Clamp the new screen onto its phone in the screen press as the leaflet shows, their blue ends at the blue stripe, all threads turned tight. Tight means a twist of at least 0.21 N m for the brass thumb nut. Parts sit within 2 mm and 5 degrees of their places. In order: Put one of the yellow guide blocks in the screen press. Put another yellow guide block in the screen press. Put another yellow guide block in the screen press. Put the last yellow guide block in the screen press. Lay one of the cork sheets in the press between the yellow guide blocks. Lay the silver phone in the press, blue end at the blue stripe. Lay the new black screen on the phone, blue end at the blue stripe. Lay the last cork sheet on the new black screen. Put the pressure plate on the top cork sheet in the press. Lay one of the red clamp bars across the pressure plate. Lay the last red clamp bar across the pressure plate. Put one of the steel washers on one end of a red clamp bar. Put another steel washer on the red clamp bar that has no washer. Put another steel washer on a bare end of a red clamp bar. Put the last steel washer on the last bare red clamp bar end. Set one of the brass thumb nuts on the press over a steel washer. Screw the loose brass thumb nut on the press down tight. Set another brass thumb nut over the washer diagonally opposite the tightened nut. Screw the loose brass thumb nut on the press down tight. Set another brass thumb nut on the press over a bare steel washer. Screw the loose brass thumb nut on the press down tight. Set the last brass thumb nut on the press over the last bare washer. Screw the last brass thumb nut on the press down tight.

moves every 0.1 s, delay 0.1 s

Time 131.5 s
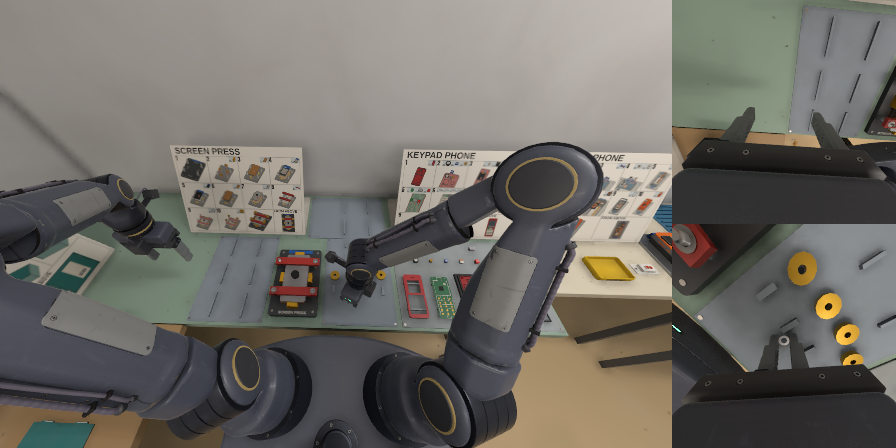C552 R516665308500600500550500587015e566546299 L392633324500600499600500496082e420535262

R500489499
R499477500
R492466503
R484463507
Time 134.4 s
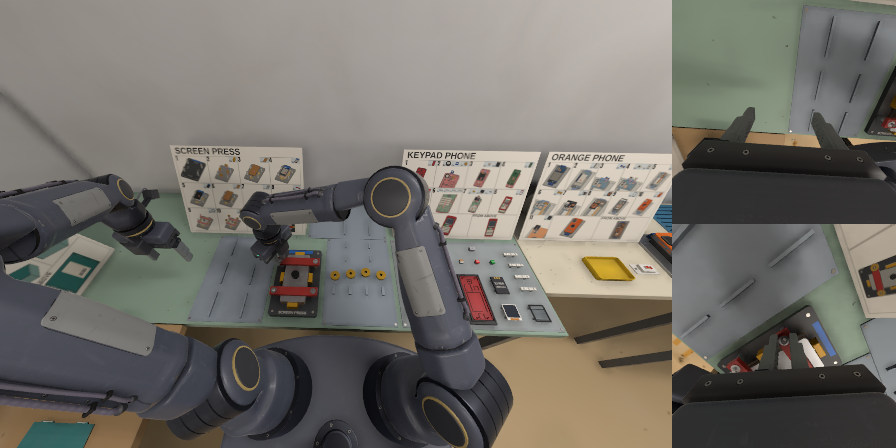C552 R458654333500600501550500587015e527564313 L392633323500600499600500496082e421535262

R501500499500500500526
hold
hold
hold
hold
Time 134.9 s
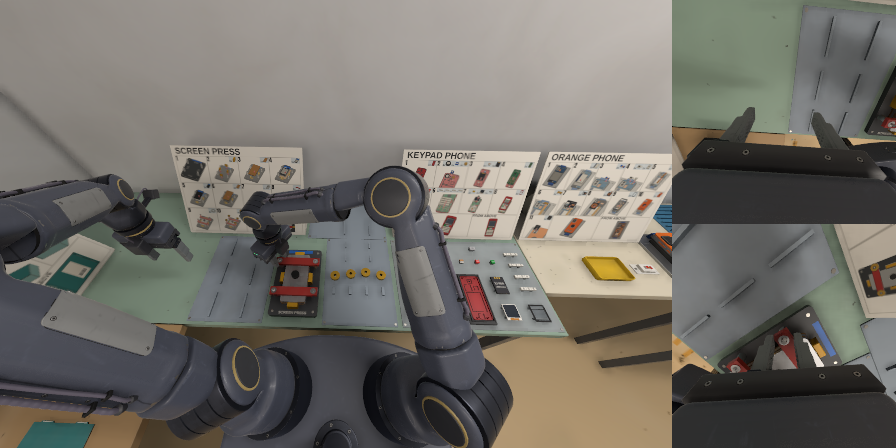C552 R458654333500600501550500587040e527564313 L392633323500600499600500496082e421535262

hold
R504495499500498500500
R508486498500494500500
R518483495501486500500e521491500
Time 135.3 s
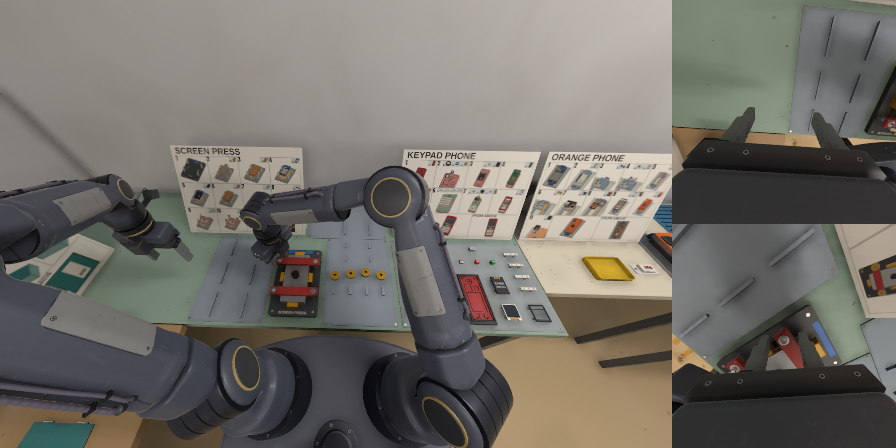C552 R459653333500600500548500588041e529563312 L392633323500600499600500496082e421535262

R533487492500474500500
R544493491500466500500
R548497490500462500500
R550500489500461499500
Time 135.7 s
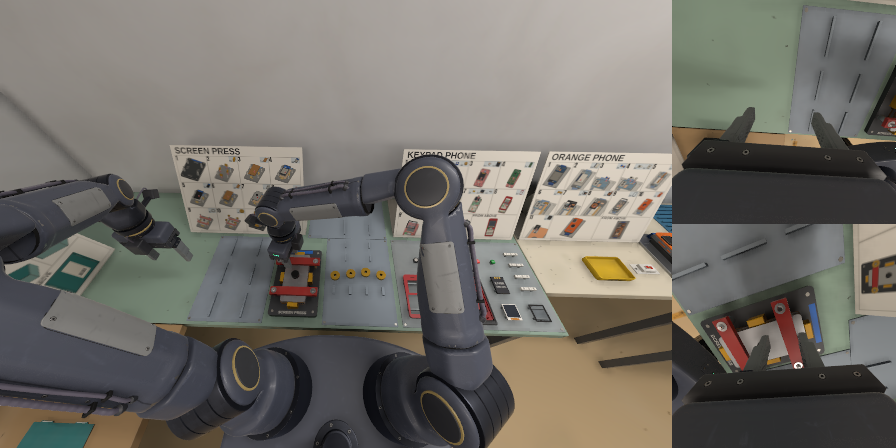C552 R471649331500600501517499599041e541559312 L392633323500600499600500496082e421535261

R550500489500461499500
R547502489499463500500
R544507490499465500500e541503497
R534512492500473500500e530506500
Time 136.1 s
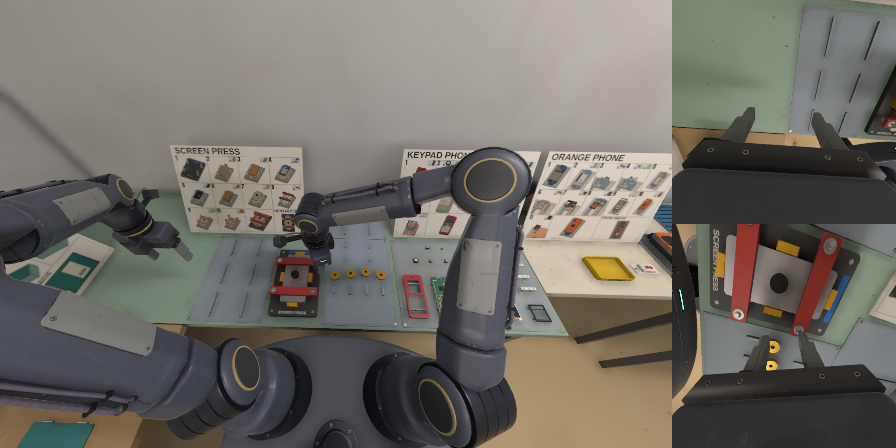C552 R491649326499600501461499592041e561556310 L392633323500600499600500496082e420535262

R520515495500484499500
R509513497500493499500
hold
R501501499
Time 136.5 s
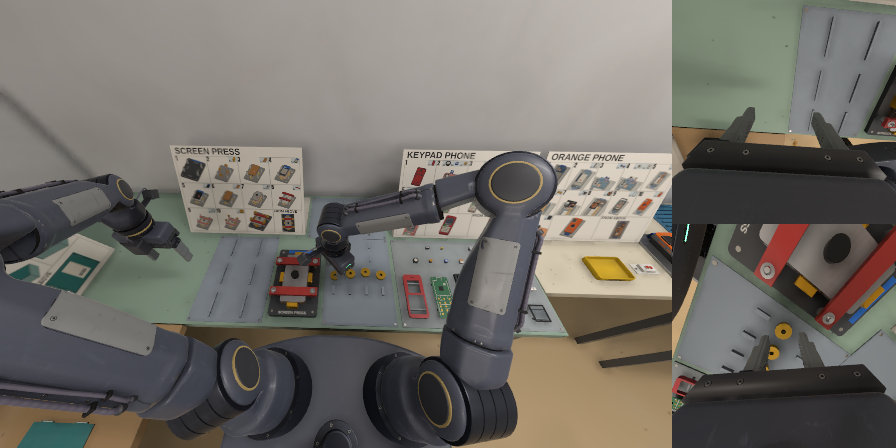C552 R501655324500600500437500578041e569558311 L392633323500600499600500496082e420535262

hold
hold
R501509500
R500517500
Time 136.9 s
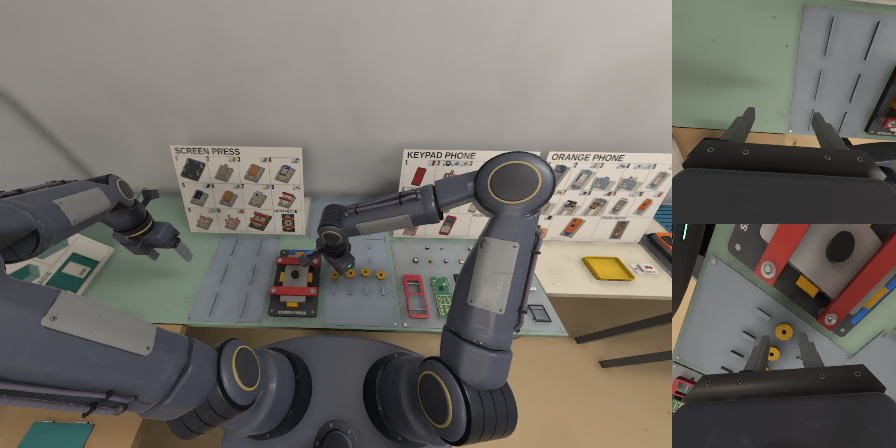C552 R501655324500600501437499578041e569559311 L392633323500600499600500496082e420535262

R500519499499500500500
R501515499
R501508499
hold
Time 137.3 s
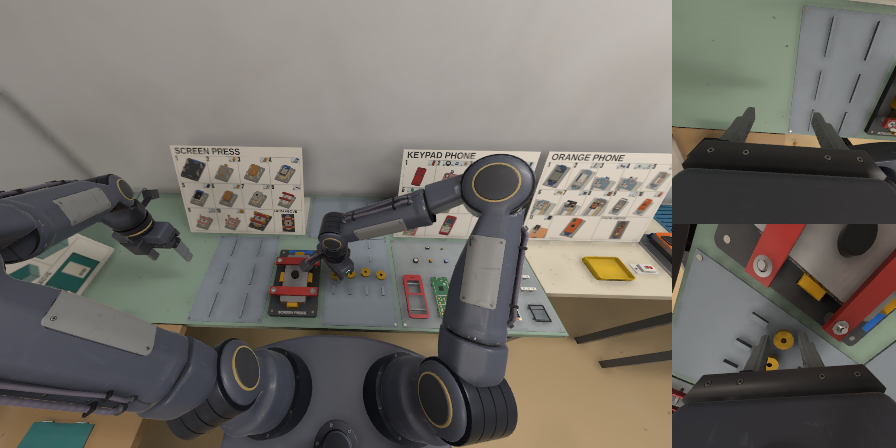C552 R501663324500600499437500578041e566562315 L392633323500600499600500496082e420535262

hold
R501500499500501500493
hold
hold
R500499499501500500493
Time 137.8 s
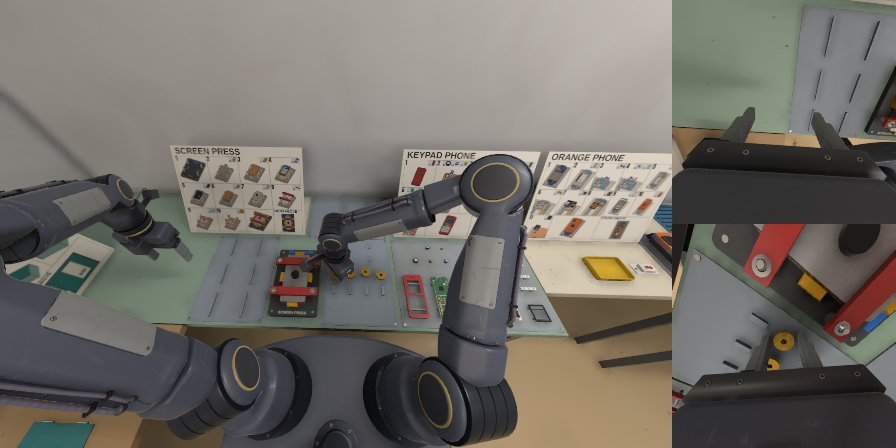C552 R501663324500600499438501578034e566562315 L392633323500600499600500496082e420535262

hold
R501499499500499500493
hold
hold
